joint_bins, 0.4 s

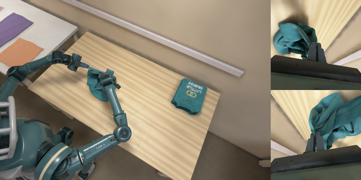R joints 78 34 -68 89 -109 64 134, 616 -82 942, 51 43 -75, -83 0 -57, 4. L joints 73 35 -61 90 -110 67 131, 610 92 942, 50 -45 -74, 83 0 56, 4. Torso joints 299. Base. Camera 187 -505 1844, 42 20 -89, 48 -88 3

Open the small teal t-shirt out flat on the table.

128 124 128 118 134 131 122 0 129 123 128 118 132 131 124 13 128 128 128 128
